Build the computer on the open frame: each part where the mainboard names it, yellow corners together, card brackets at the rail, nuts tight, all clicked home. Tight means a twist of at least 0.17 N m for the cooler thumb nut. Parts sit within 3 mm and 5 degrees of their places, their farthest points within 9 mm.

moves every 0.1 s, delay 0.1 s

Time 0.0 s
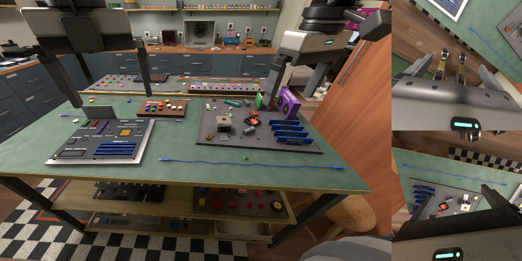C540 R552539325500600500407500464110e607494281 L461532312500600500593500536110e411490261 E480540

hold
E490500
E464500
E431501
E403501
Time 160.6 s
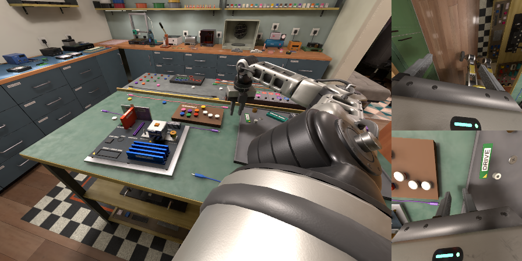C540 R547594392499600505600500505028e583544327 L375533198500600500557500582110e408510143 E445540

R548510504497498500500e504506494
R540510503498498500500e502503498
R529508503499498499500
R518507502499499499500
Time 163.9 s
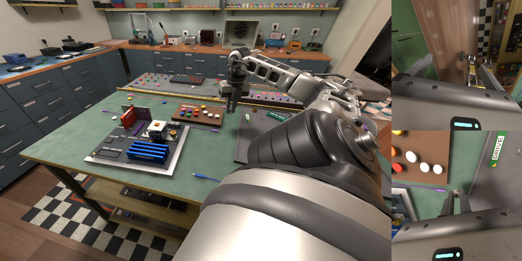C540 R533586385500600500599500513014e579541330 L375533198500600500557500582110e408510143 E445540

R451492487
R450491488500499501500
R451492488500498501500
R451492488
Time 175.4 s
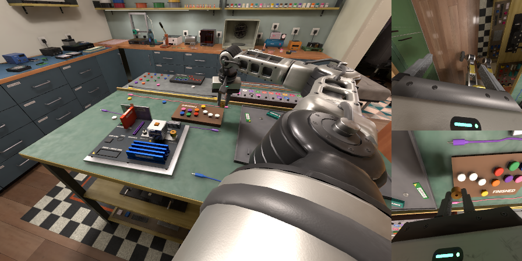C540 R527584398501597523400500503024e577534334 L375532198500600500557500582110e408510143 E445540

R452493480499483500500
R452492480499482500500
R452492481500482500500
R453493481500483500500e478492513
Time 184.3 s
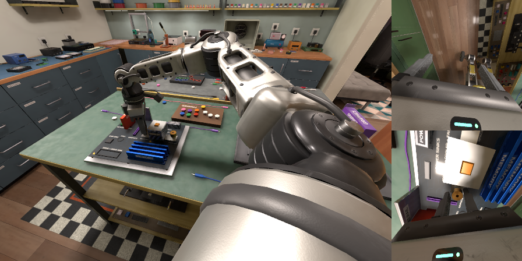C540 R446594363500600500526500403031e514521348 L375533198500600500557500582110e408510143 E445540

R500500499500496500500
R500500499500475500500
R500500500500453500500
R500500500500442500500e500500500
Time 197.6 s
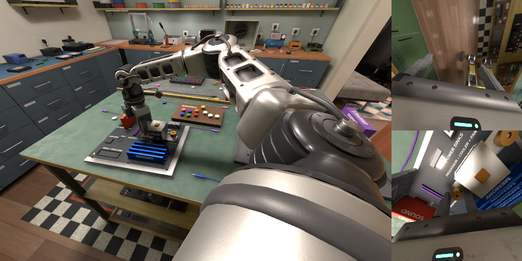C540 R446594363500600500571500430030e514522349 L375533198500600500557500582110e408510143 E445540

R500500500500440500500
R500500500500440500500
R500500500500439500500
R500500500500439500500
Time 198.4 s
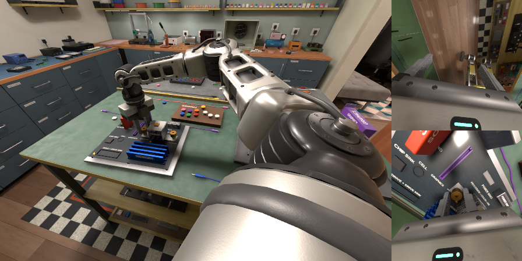C540 R446594363500600500553500585030e515525349 L375533198500600500557500582110e408510143 E445540

R500500500500439500500
R500500500500439500500
R500500500500439500500e500500500
R500500500500440500500
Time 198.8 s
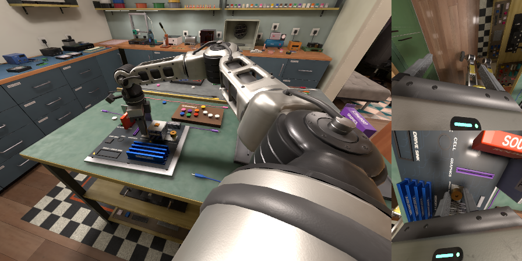C540 R446594363500600500467500594030e515526349 L375533198500600500557500582110e408510143 E445540

R500500500500440500500
R500500500500439500500
R500501500499439500500
R500500500499439500500e499499500
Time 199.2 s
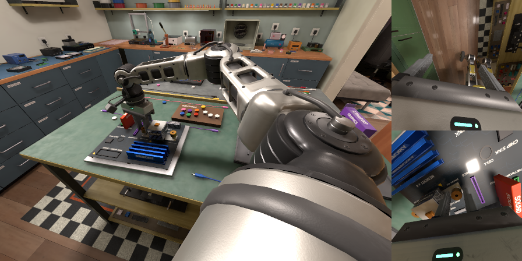C540 R446594363500600501406500534030e516527349 L375533198500600500557500582110e408510143 E445540

R500500500500440500500
R499499500500440500500
R500501500500453500500
R500500500500476500500
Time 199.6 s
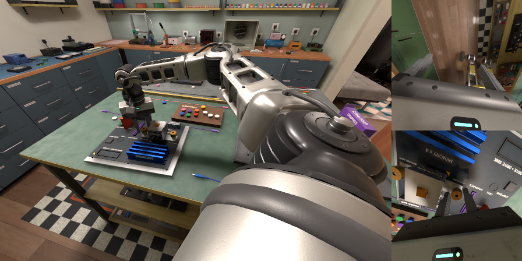C540 R446594363500600500415500448030e515527349 L375533198500600500557500582110e408510143 E445540

R500500500500493500486
hold
hold
hold
R500500500500513500500
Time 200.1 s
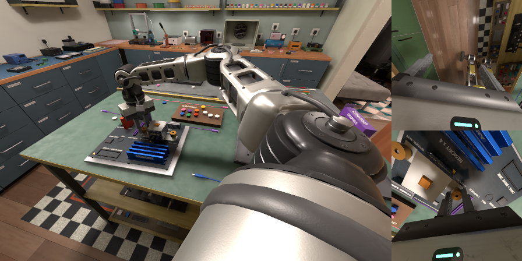C540 R446594363500600500428500431023e515528349 L375533198500600500557500582110e408510143 E445540

R500500500500534500490
R500500500500550500500
R500500500500555500500e498497500
R500500500500556500500
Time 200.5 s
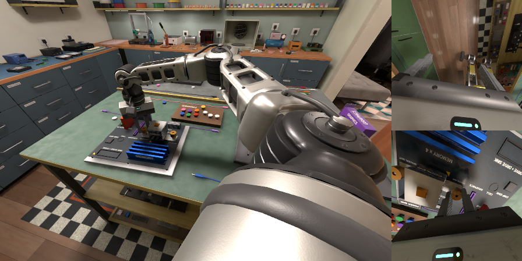C540 R446594363500600500405500467022e516528349 L375533198500600500557500582110e408510143 E445540

R500500500500556500500
R500500500500556500500
R500500500500556500500e498497500
R500500500500556500500
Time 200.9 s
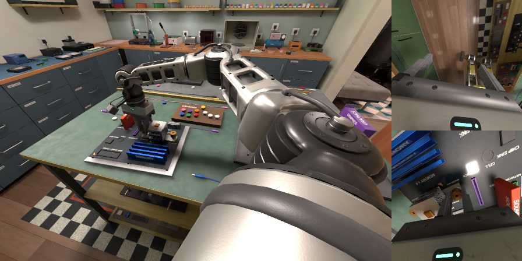C540 R446595363500600500412500547022e516527349 L375533198500600500557500582110e408510143 E445540

R500500500500556500500
R500500500500556500500
R500500500500556499500e498497499
R500500500500556500500
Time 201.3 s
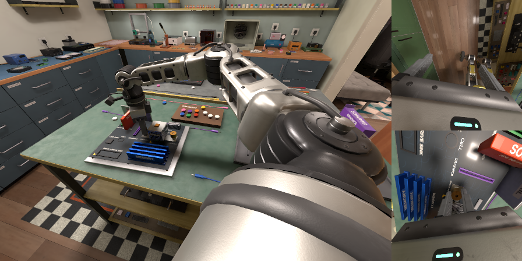C540 R446595363500600500475500597022e516527349 L375534198500600500557500582110e408510143 E445540

R500500500500556500500
R500500500500556500500
R499500501500556500500e498495499
R499500501500557500500
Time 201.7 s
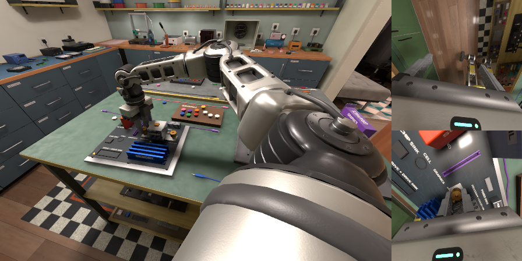C540 R446594363500600500554500584022e515525349 L375533198500600500557500582110e408510143 E445540

R500500501500556500500
R500500501500556500500
R500500501500556500500
R500500501500556500500e499495499
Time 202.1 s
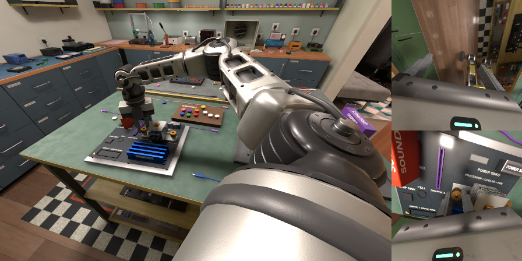C540 R446595363500600500598500518022e515524349 L375533198500600500557500582110e408510143 E445540

R500500501500556500500
R500500501500556500500
R500500501500556500500
R500500501500557500500
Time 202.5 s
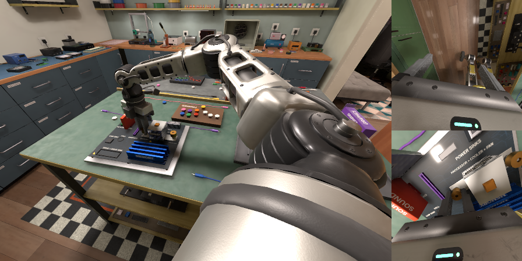C540 R446594363500600500580500440022e514522349 L375533198500600500557500582110e408510143 E445540

R500500501500557500500
R500500501500544500500
R500500501500522500500
hold
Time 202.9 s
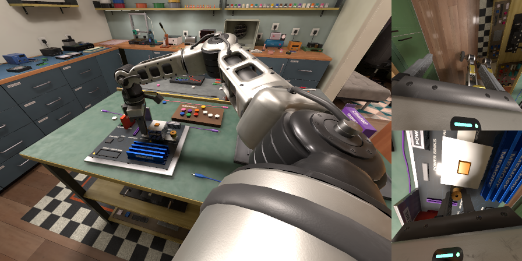C540 R446594363500600500516500401022e514522349 L375533198500600500557500582110e408510143 E445540

hold
R500500501500499500510
R500500501500499500508e499496499
hold
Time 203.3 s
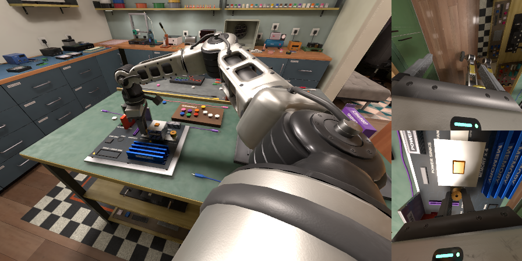C540 R446594363500600500510500401022e514522349 L375533198500600500557500582110e408510143 E445540

hold
R500500499500496500500
R500500499500477500500
R500500500500456500500
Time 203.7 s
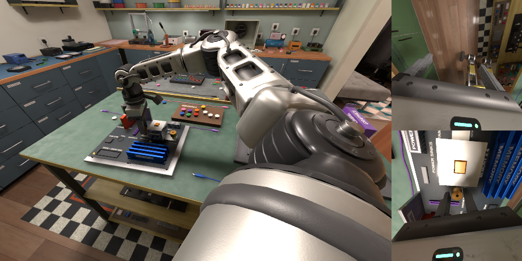C540 R446594363500600500513500401030e514521348 L375532198500600500557500582110e408510143 E445540

R500501500500446500500
R500500500500444500500
R501500500500443500500
R500500500500443500500
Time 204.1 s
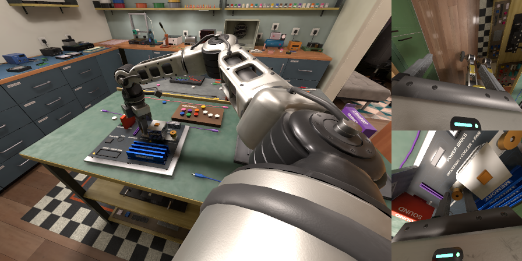C540 R446594363500600500575500434030e514523349 L375532198500600500557500582110e408510143 E445540

R500500500500444500500e500500500
R500500500500444500500
R500500500500444500500
R500500500500444500500
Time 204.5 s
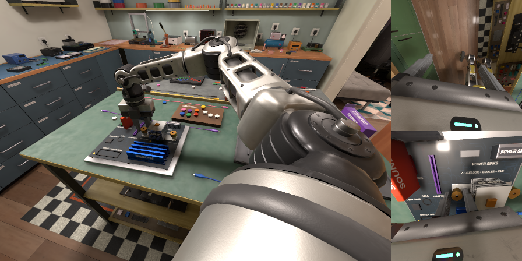C540 R446594363500600500599500511030e515523349 L375533198500600500557500582110e408510143 E445540

R500500500500444500500
R500500500500443500500
R500500500500443500500e501500500
R500500500500444500500
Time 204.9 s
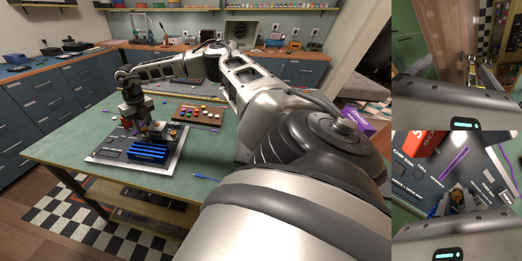C540 R446594363500600500559500581030e515525349 L375533198500600500557500582110e408510143 E445540

R500500500500444500500
R500501500500444500500
R500500500500443500500
R500499500500443500500
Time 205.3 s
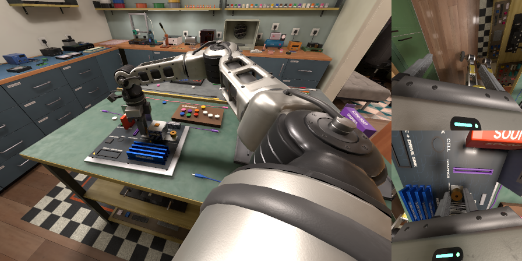C540 R446595363500600500480500598030e515526349 L375533198500600500557500582110e408510143 E445540

R500500500499444500500e499500500
R500501500499444500500
R500500500500443500500
R501500500500447500500
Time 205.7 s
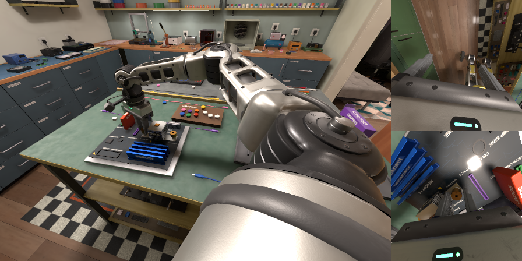C540 R445595363500600500414500551030e515527349 L375533198500600500557500582110e408510143 E445540

R500500500500467500500
R500500500500488500486
hold
hold
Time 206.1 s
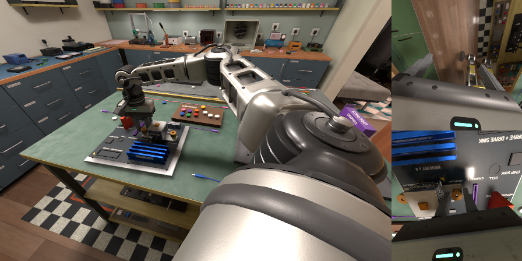C540 R446595363500600500400500503024e516528349 L375533198500600500557500582110e408510143 E445540

hold
R500500500500504500500
R500500500500524500500
R500500500500546500490e500495499
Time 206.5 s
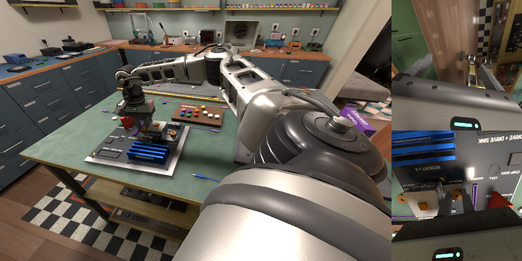C540 R446595363500600500400500505023e516528349 L375533198500600500557500582110e408510143 E445540

R500500500500556500500
R500500500500558500500
R500500500500559500500
R499500500500559500500
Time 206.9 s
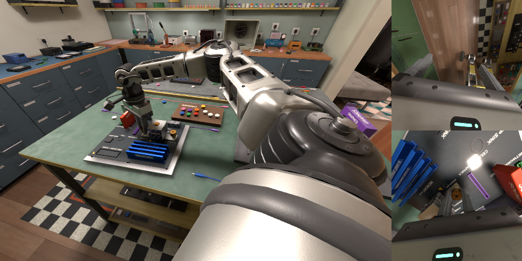C540 R446594363500600500430500572022e515525349 L375532198500600500557500582110e408510143 E445540

R499500500500559500500
R499500500500559500500e497497500
R499500500500558500500
R499500501500558500500
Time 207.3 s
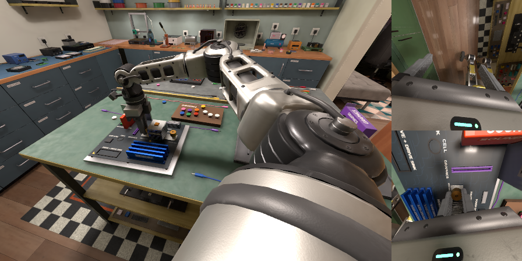C540 R446594363500600500510500600022e515525349 L375532198500600500557500582110e408510143 E445540

R499500501500559500500
R499500501500559500500e499495499
R499500501501559500500
R499500501501559500500
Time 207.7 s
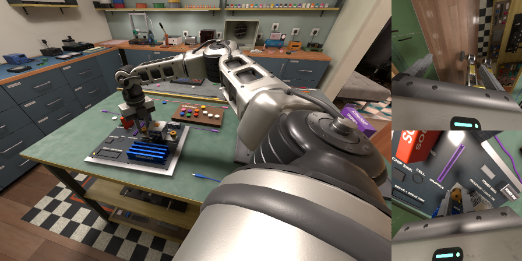C540 R446595363500600499582500558022e515525349 L375533198500600500557500582110e408510143 E445540

R500500501500559500500
R500500501500557500500
R500500501500547500500
R500500501500536500500
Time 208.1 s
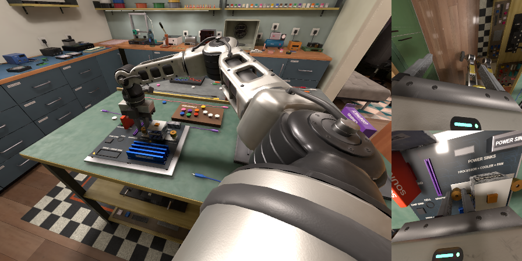C540 R446595363500600500597500476022e515524349 L375533198500600500557500582110e408510143 E445540

R500500501500532500500e498494499
R500500501500531500500
R500500501500531500500
R500500501500530500500
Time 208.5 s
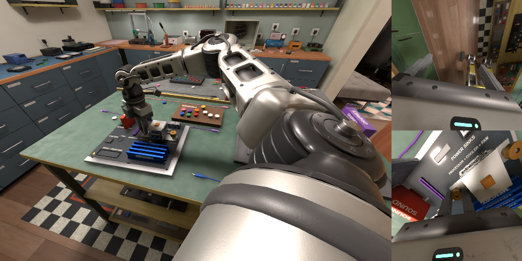C540 R446595363500600500575500434022e514522349 L375533198500600500557500582110e408510143 E445540

R500500501500521500500
hold
hold
hold
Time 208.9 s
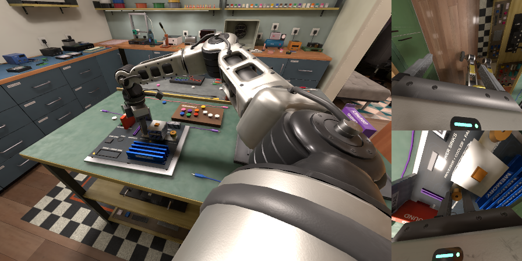C540 R446595363500600500555500416023e514522349 L375533198500600500557500582110e408510143 E445540

R499500500500502500510
R499500500500502500507
hold
hold
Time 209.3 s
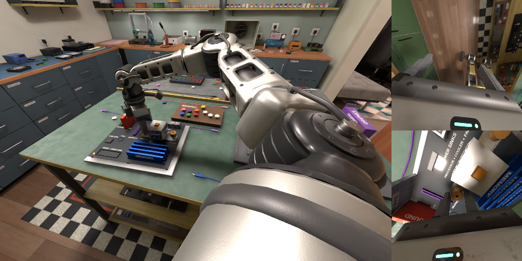C540 R446595363500600500554500416030e514522349 L375533198500600500557500582110e408510143 E445540

R500491500
R500477500
R503467500
R507466499
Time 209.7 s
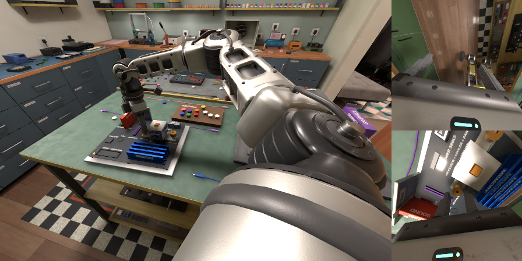C540 R446588363500600500553500415030e515520348 L375533198500600500557500582110e408510143 E445540

R516473499
R528482498500501500500
R540490498500501500540
R549495498500501499500
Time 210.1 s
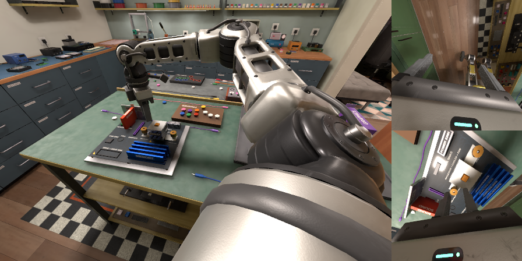C540 R455578362499600500552500415030e523516349 L375533198500600500557500582110e408510143 E445540

R553500498500502499500
R554503497
R555505497499501500500
R555506497499502500500
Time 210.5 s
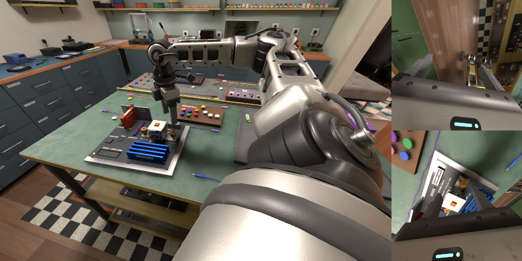C540 R477578362500600500551500414070e545520348 L375533198500600500557500582110e408510143 E445540

R555506497
R555507497500502499500
R554508497
R554509497500501499500e540533469
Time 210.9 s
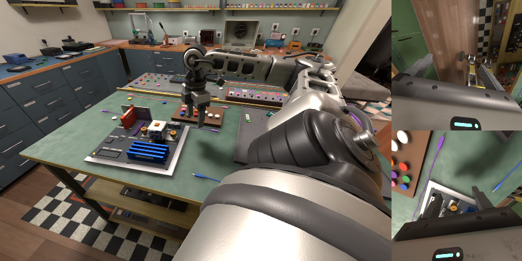C540 R501581361499600500548500412070e567532340 L375533198500600500557500582110e408510143 E445540

R555509497500501500500
R554509497500502500500e534524462
R555509497500502499500e531511461
R555509497500502499500e530497460
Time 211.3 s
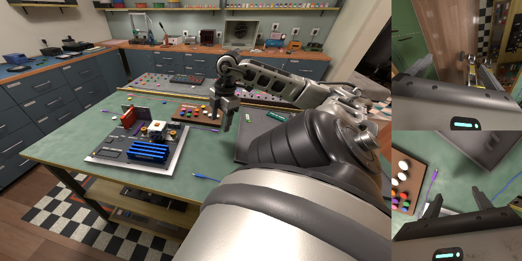C540 R524585359499600500546501411070e584545325 L375533198500600500557500582110e408510143 E445540

R555509497e528489459
R555509497500502499500e523494460
R554509498e517502462
R554509498500502500500e513503464
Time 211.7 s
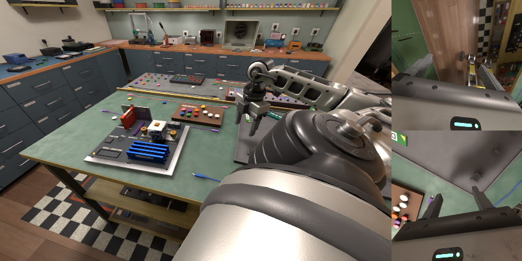C540 R548588358500600500544500410070e596543308 L375532198500600500557500582110e408510143 E445540

R554509497e512491466
R555509497500501500500
R555508497500502499500
R555509497
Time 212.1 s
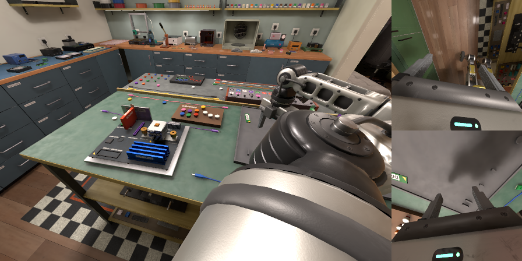C540 R571593357499600500542500409070e601542293 L375533198500600500557500582110e408510143 E445540

R554509497500502500500e503500481
R554508497e502502485
R551508497500501499500e501502490
R546507498500501499500e500502495
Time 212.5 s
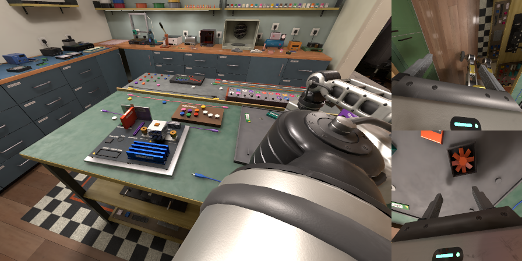C540 R595596356499600500540500408070e602541285 L375532198500600500557500582110e408510143 E445540

R536506498
R524506499500501500500
R513504499
hold
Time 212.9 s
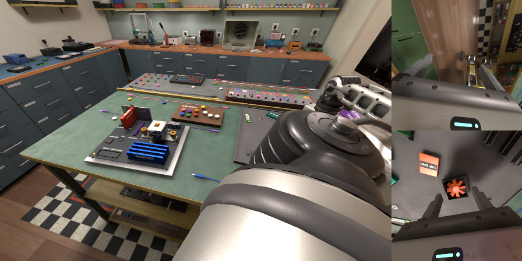C540 R609599355499600500539500408070e603542284 L375533198500600500557500582110e408510143 E445540

hold
hold
R499509502500501499500
R498517502
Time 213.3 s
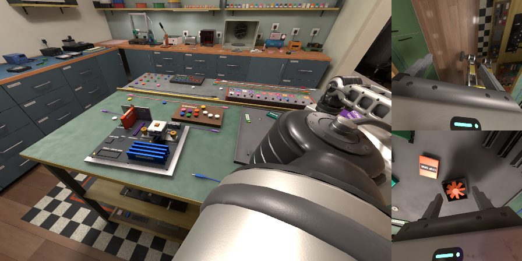C540 R609599355500600500539500408070e603542284 L375533198500600500557500582110e408510143 E445540

R498517502
R500511501
R500505500
hold
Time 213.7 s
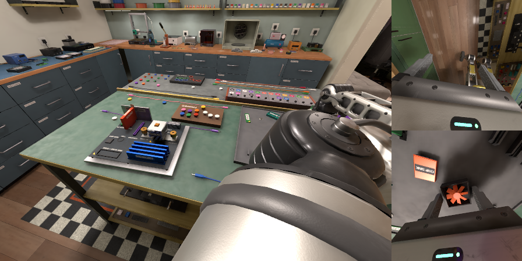C540 R609605356500600500538500407070e602544285 L375533198500600500557500582110e408510143 E445540

hold
hold
R500500500500501500460
R500500500500501500460
R500500500500500500460
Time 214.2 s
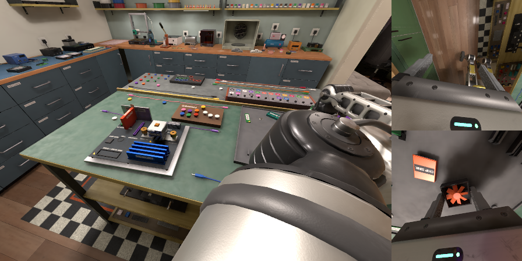C540 R609605356500600500537500407057e602544285 L375533198500600500557500582110e408510143 E445540

R500500500500500500490
R500494500500500500490
R500485500500500500490e501497499
R496478500500499500500e501495498
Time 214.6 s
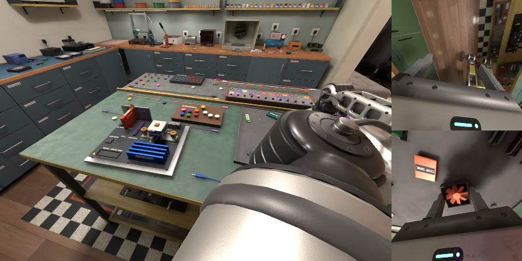C540 R608604356500600500537500407057e602543284 L375533198500600500557500582110e408510143 E445540

R490478500500498500500e501493498
R479481500500496500500e501492499
R465484501500493500500e500497502
R454486502500491500500
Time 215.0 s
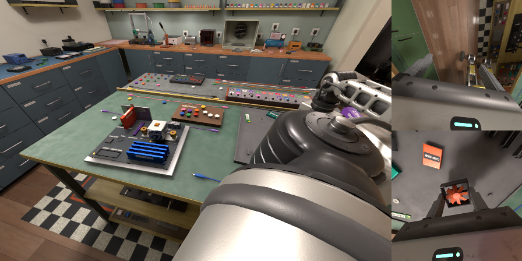C540 R602595356501600500541500409057e603540284 L375533198500600500557500582110e408510143 E445540

R447489502500490501500
R444491502500489501500
R443491503500489500500e497499520
R443491502500489500500e495501525
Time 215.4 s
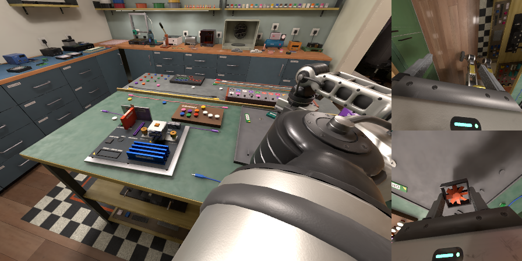C540 R579590357501600500555500416057e602539287 L375533198500600500557500582110e408510143 E445540

R443492502500489501500e494500527
R444493502500489501500e491498532
R444493502499489500500e488497537
R443493502499488500500e485495540
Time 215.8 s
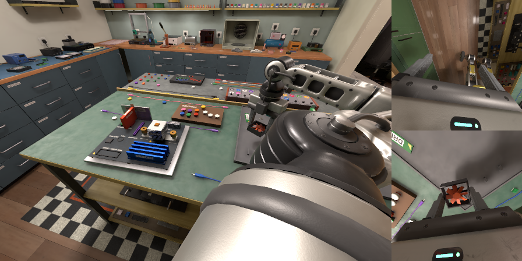C540 R555587358501600500568500427057e600538299 L375533198500600500557500582110e408510143 E445540

R443493503500488501500e482495540
R443493502500489501500e479496540
R443493502500489501500e473494542
R443493502500489500500e469492542
